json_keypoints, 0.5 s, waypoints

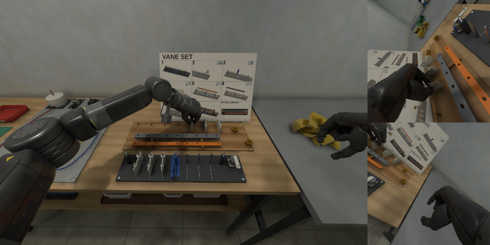R 400 -383 972, 0 -1 -100, 100 -1 0, 21, tips 15 21 124, 15 72 125, 6 43 74, -10 40 66, -21 39 59. L 614 -36 866, 26 -5 -96, -9 99 -8, 0, tips 15 -39 124, 16 -53 125, 6 -44 72, -10 -40 64, -22 -40 58. Base. Head 0 32. Camera 170 -2 1265, 74 0 -67, 0 -100 0
{"right": {"points": [400.1, -382.0, 1092.0, 379.3, -382.4, 972.0, 420.7, -382.9, 971.9], "thumb": [15.1, 21.2, 124.5], "index": [14.9, 72.1, 125.4], "middle": [6.2, 43.2, 73.6], "ring": [-10.1, 40.2, 66.1], "little": [-21.2, 39.3, 59.3]}, "left": {"points": [582.9, -29.7, 981.3, 613.3, -26.1, 864.9, 615.1, -46.0, 866.5], "thumb": [15.0, -39.5, 124.0], "index": [16.5, -52.8, 125.1], "middle": [6.4, -43.7, 71.9], "ring": [-10.3, -40.2, 63.6], "little": [-21.6, -39.6, 57.5]}, "base": [0.0, 0.0, 0.000], "head": [0.000, 0.559]}

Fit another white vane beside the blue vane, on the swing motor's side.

{"right": {"points": [399.6, -382.3, 1092.3, 379.1, -382.7, 972.3, 420.3, -383.2, 972.3], "thumb": [15.3, 20.8, 124.5], "index": [14.8, 71.7, 125.4], "middle": [6.1, 43.3, 73.9], "ring": [-10.2, 40.2, 66.3], "little": [-21.0, 38.8, 59.3]}, "left": {"points": [534.2, -24.8, 1047.4, 564.8, -21.0, 931.0, 566.6, -41.3, 932.6], "thumb": [15.9, -49.3, 120.5], "index": [18.7, -42.0, 121.0], "middle": [6.4, -43.7, 67.4], "ring": [-10.2, -40.1, 59.5], "little": [-21.1, -39.6, 54.2]}, "base": [-0.2, 0.2, 0.000]}
